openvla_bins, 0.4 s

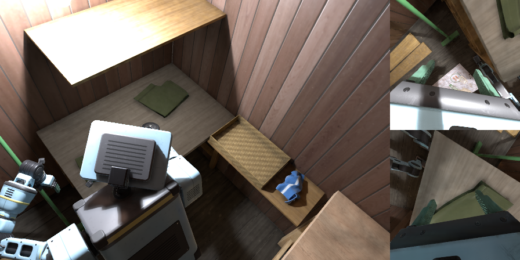R -479 263 1394, -16 56 81, -98 -21 -5, 93. L -734 292 1337, -11 58 81, 99 15 2, 94. Base. Camera 1446, 11 -57 -81

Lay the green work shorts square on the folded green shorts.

122 125 132 122 155 179 203 129 115 141 122 161 174 203 128 128 128
